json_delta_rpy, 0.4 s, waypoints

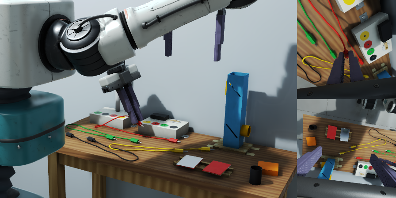R 429 -309 314, 0 0 -100, 0 100 0, 128. L 535 -86 68, 9 -40 -91, 91 -35 24, 13. Base. Camera -644 -724 493, 86 44 -26, 46 -89 2

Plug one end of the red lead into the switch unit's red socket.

{"right": {"position": {"x": 0.1, "y": 0.1, "z": 0.7}}, "left": {"position": {"x": 3.3, "y": 23.6, "z": 36.2}, "rotation": {"roll": 16.3, "pitch": -12.3, "yaw": -16.7}, "grip": 0.00}, "base": {"forward": -0.1, "left": 0.0, "turn_left": 0.0}}
